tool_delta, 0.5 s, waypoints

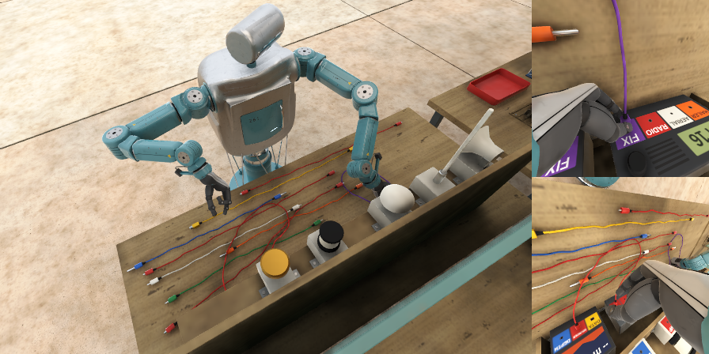R -216 822 448, 6 50 -86, 72 58 39, 13, tips 15 27 125, 15 67 125, 6 43 74. L 462 943 546, 91 7 -41, 5 -100 -5, 1, tips 18 -36 123, 16 -59 125, 7 -45 63. Base. Camera 995, -6 81 58, 100 7 0

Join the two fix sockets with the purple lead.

R500500501500500500499t500500500i500500500m500500500 L491504511503500502499t501471486i505531484m500500499 B500500500
